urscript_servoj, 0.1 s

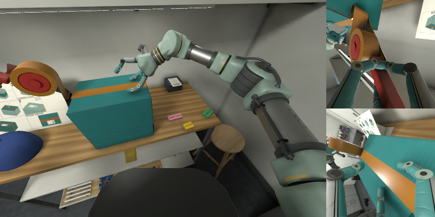R joints 94 12 -81 71 -71 65 -62, 547 160 1107, -8 83 -56, 6 -55 -83, 84, tips 0 -50 146, 43 26 147, -43 25 146. L joints 143 109 -109 104 -76 62 82, 430 519 1186, 88 -45 -18, 23 72 -66, 14, tips 0 13 142, 8 8 136, -11 -17 145. Torso joints 337. Base. Head 0 45. Camera 104 5 1374, 71 0 -71, 0 -100 0
servoj([1.6372, 0.2048, -1.4170, 1.2473, -1.2402, 1.1339, -1.0839]) # right
rq_move(105) # right
set_thumb([0.000, -0.050, 0.146]) # right
set_index([0.043, 0.026, 0.147]) # right
set_middle([-0.043, 0.025, 0.146]) # right
servoj([2.4904, 1.9098, -1.9081, 1.8230, -1.3233, 1.0893, 1.4336]) # left
rq_move(231) # left
set_thumb([0.000, 0.013, 0.142]) # left
set_index([0.008, 0.008, 0.136]) # left
set_middle([-0.011, -0.017, 0.145]) # left
set_torso([0.337])
set_base([0.000, 0.000, 0.0000])
set_head([0.0006, 0.7816])

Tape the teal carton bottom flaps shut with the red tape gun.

servoj([1.6259, 0.2026, -1.4228, 1.2452, -1.2430, 1.1312, -1.0852]) # right
rq_move(94) # right
set_index([0.041, 0.036, 0.147]) # right
set_middle([-0.042, 0.034, 0.147]) # right
servoj([2.5028, 1.9262, -1.9350, 1.8487, -1.2944, 1.0254, 1.4877]) # left
rq_move(222) # left
set_thumb([0.000, -0.009, 0.128]) # left
set_index([-0.015, -0.008, 0.129]) # left
set_middle([0.012, 0.024, 0.110]) # left
set_base([0.000, 0.000, -0.0005])
set_head([0.0021, 0.7812])
